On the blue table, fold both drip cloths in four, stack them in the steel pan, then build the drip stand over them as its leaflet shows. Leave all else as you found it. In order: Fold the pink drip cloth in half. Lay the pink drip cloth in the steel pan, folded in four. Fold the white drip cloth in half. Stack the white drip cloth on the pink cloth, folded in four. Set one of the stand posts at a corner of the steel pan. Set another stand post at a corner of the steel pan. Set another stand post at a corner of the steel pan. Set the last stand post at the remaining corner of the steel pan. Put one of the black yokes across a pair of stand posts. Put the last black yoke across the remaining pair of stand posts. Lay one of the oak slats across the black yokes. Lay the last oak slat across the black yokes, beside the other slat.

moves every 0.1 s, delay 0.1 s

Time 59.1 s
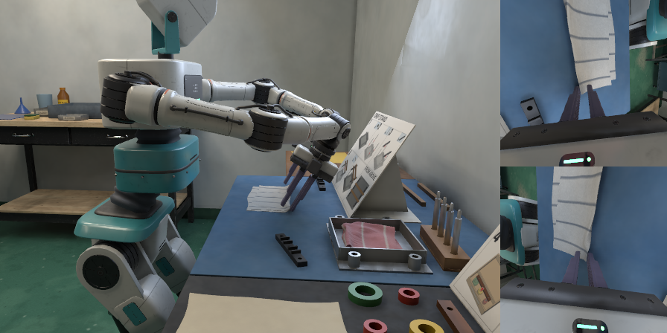C513 R527591516452588506587548489019e509526457 L535591575452588506413452511018e512512618

R501498500 L501498500
R507491499 L507492499
R511485499500501499503 L513486498500501499503
R505484502500506496500 L514485495499505497500
R494487506500512493507 L513486493497509495507
R487490508501515492500 L511489492495513493500
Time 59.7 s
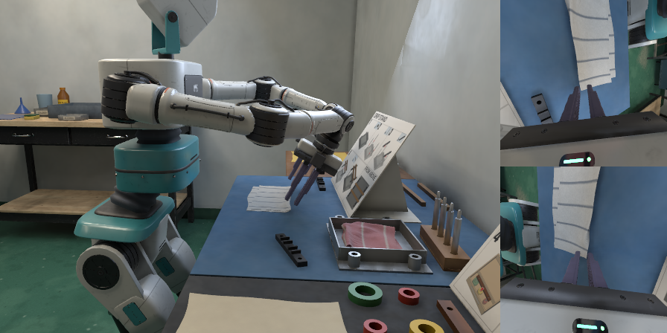C513 R530585517457590509588544483019e509523452 L540586574455589507412455516022e513509616

R483492510501516492500 L508492491494514492500
R482495511500516492500 L507496490494515492500
R484498512500516492503 L506498489494515493503e499492501
R484499512500516492500 L504499489494515495500e499495501
R485498512499517492500 L503498489493515496503
